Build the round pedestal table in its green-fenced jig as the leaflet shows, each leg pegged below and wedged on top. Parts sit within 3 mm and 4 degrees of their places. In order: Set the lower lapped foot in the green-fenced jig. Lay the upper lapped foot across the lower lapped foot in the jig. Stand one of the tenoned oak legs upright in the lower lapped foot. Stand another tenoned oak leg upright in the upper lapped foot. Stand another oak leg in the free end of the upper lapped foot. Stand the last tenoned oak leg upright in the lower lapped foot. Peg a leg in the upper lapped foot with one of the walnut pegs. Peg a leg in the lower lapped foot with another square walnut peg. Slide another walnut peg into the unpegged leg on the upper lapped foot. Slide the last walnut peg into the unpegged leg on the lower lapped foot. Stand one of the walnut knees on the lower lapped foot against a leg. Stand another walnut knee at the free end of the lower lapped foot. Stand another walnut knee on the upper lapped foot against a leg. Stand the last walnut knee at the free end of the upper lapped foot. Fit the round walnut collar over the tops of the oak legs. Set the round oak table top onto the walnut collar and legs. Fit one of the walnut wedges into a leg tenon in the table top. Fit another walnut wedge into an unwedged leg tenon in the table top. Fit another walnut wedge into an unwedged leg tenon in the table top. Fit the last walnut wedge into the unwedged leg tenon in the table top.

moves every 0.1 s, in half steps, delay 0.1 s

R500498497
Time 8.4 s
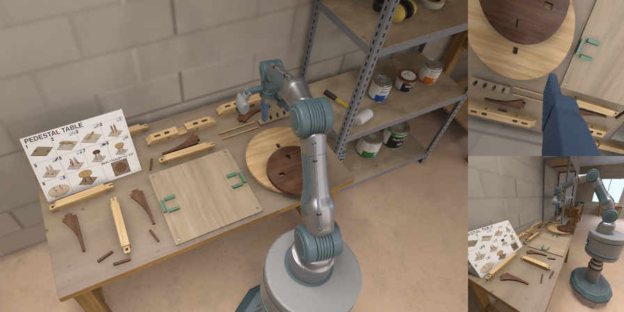C552 R544805534500600500410500457090e565710446

B504502500
B515507500
B530514500
B543520500
B551523500
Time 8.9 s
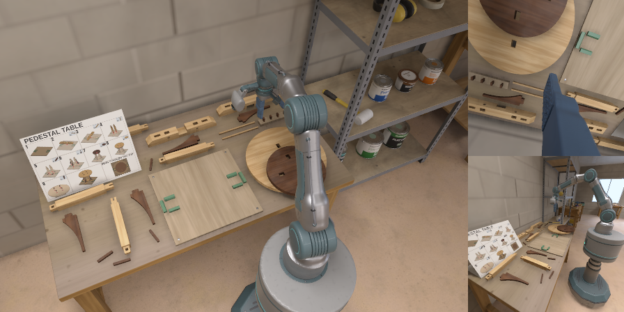C552 R537805539500600500410500457090e560710450

B552524500
B549523500
B540519500
B527513500
B512506500
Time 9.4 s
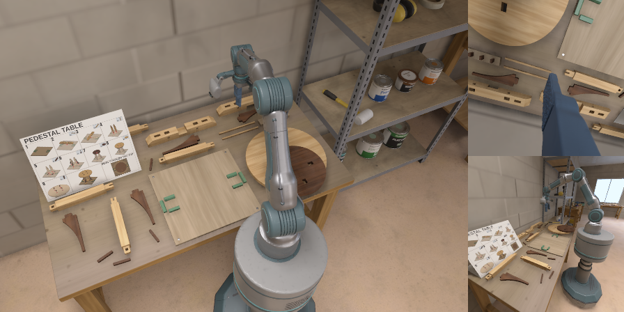C552 R516806556500600500410500457090e539710467

hold
hold
hold
hold
hold
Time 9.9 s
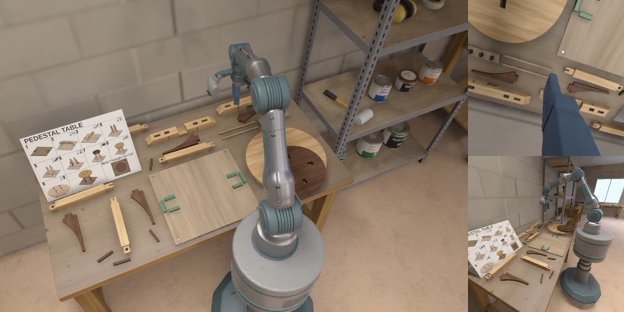C552 R515805557500600500410500457090e536710469

hold
hold
R482516502500486497500
R459536508498472493500
R435558512494456489500
R421568515494446486468
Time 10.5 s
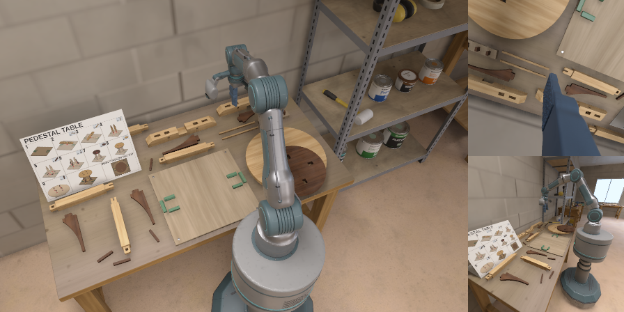C552 R511809558502600500414502448090e533712472

R413576515494440486500
R411578514496440487500
R413578515496440487500
R414578517496438487500
R413578518496438487500
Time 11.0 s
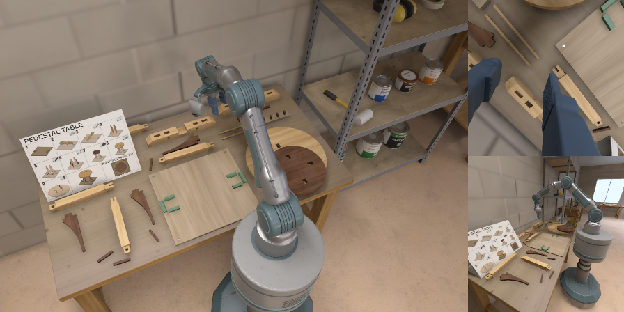C552 R489829563516599498452506412058e516728483

R413578518496440487500
R413578518496440487500
R413578518497440489500
R415578518498440487500
R420572517498442487500
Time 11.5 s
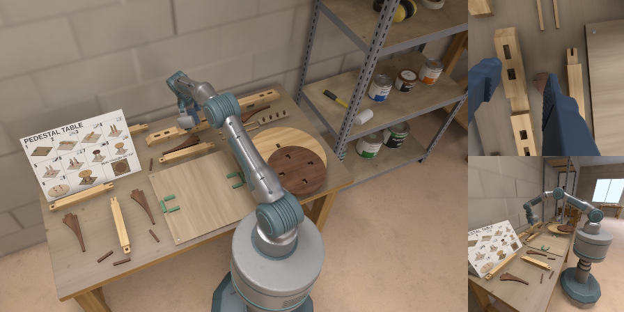C552 R466850568527596505506504400058e498752490

R432560512498452490500
R452544509498464493500
R476522505500482497500
hold
R503496500501500501500
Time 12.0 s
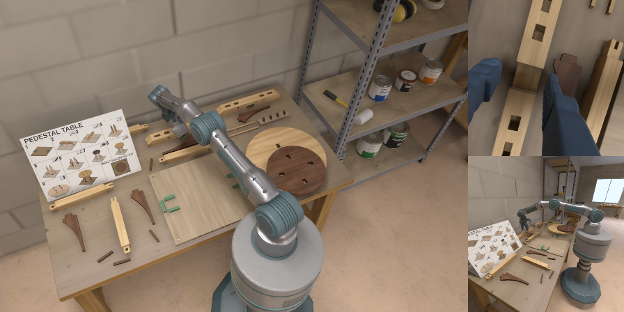C552 R450864571532594514543499410058e487774491

hold
R504500499
R506518500501500501500
R506536503504498501500
R506546503
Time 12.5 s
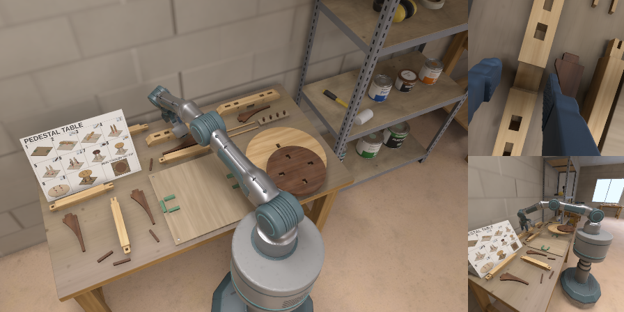C552 R450866571531594515543500410058e487775491

R503542503
R501534501
R501522501
R501510499
hold
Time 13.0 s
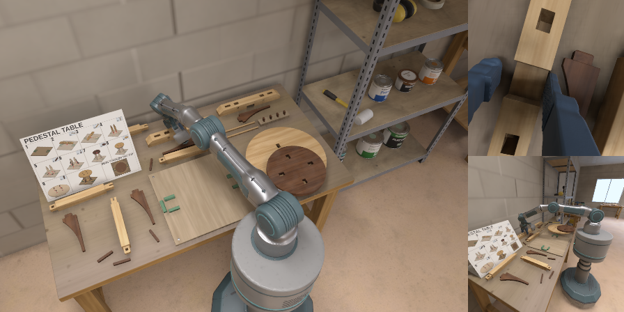C552 R451876573531594516544501410058e486782492

hold
R503496500500500500460
R503496500500500500460
R503498497500500500460
R503498497500500500460
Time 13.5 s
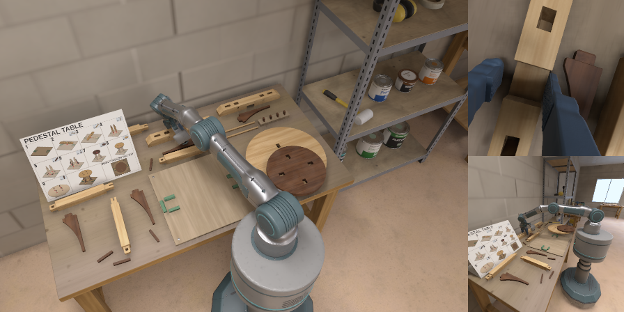C552 R451877573531594516544501410048e486783492

R503498497500500500490
R503498497500500500490
R503498497500500500490
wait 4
R503474497
R506448491
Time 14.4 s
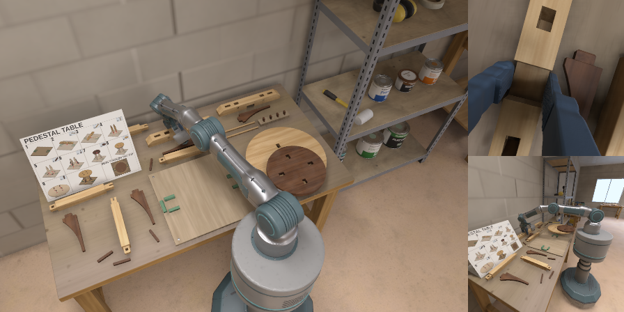C552 R451877573531594516543501410043e486783492

R512426470
R523422439
R534442408501502501500
R542468388
R546488378
